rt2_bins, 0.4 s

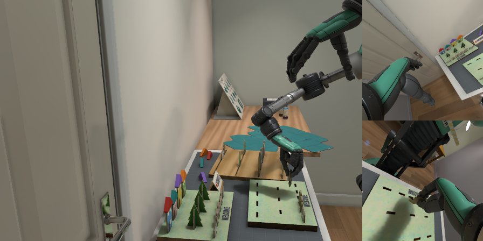R 364 32 111, 2 27 -96, -95 29 6, 0, tips 15 38 124, 24 52 126, 7 53 126, -10 42 56, -22 42 51. L 348 430 506, 0 0 -100, -100 -1 0, 96, tips 15 12 123, 21 -106 124, 4 -106 125, -13 -107 122, -28 -104 102. Base. Camera 485 1252 621, 20 -95 -25, -98 -20 -4

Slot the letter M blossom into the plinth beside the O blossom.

0 111 140 120 128 129 178 255 128 128 128 128 128 128 128 128 128 128 128 128 128 128 128 128 128 128 128 128 128 0 128 128 128 128 128 128 128 128 128 128 128 128 128 128 128 128 128 128
